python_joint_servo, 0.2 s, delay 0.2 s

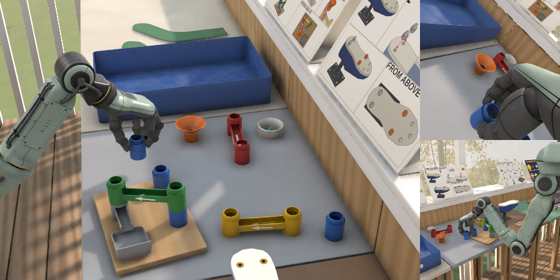R joints 3 13 125 4 -100 -5, 588 4 87, 1 0 -100, 100 6 1, 30, tips 20 32 148, 31 81 150, 7 81 149, -13 50 68. Torso joints 564. Base. Camera 213 -1124 857, 38 74 -55, 88 -47 -3
arm.servo_j([0.060, 0.221, 2.177, 0.073, -1.745, -0.081])
arm.gripper.move(0.030)
arm.move_thumb(0.020, 0.032, 0.148)
arm.move_index(0.031, 0.081, 0.150)
arm.move_middle(0.007, 0.081, 0.149)
arm.move_ring(-0.013, 0.050, 0.068)
torso.move(0.564)
base.move(0.000, 0.000, 0.000)

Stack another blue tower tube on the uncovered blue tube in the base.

arm.servo_j([0.257, 0.351, 2.162, 0.199, -1.876, -0.193])
arm.gripper.move(0.015)
arm.move_thumb(0.022, 0.059, 0.139)
arm.move_index(0.029, 0.067, 0.146)
arm.move_middle(0.007, 0.068, 0.145)
arm.move_ring(-0.013, 0.052, 0.068)
